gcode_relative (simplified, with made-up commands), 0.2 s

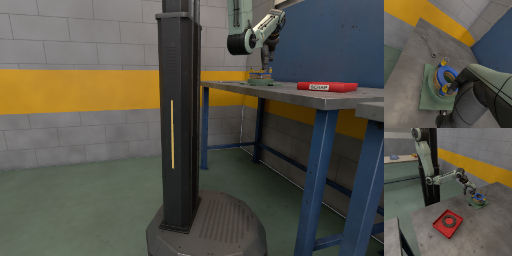R 240 460 974, 0 0 -100, -5 100 0, 35, tips 19 18 148, 19 91 150, 8 53 90, -13 48 80. Base. Camera 151 -890 942, -24 94 -26, 97 25 1

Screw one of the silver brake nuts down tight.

G91 G1 X-10.6 Y1.1 Z-0.6 A0.0 B0.0 C0.0 S34.2
